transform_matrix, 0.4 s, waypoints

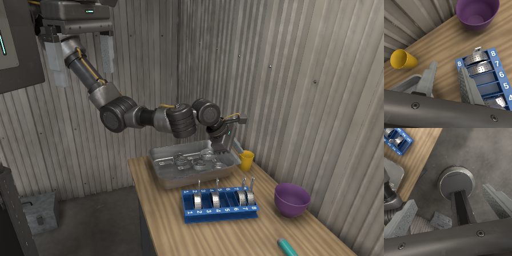R 457 18 495, 0 0 -100, 0 -100 0, 110. L 709 384 170, 51 34 -79, 7 -93 -35, 36. Camera 816 -342 616, -32 84 -44, 92 38 4
right matrix: 1.000 0.000 0.000 0.457 0.000 -1.000 -0.001 0.018 0.000 0.001 -1.000 0.495; gripper: 0.110
left matrix: 0.856 0.066 0.513 0.709 -0.129 -0.933 0.335 0.384 0.500 -0.353 -0.790 0.170; gripper: 0.036

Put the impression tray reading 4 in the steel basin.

right matrix: 1.000 0.000 0.000 0.457 0.000 -1.000 -0.001 0.019 0.000 0.001 -1.000 0.495
left matrix: 0.665 0.501 0.553 0.771 0.376 -0.865 0.331 0.351 0.645 -0.012 -0.764 0.168
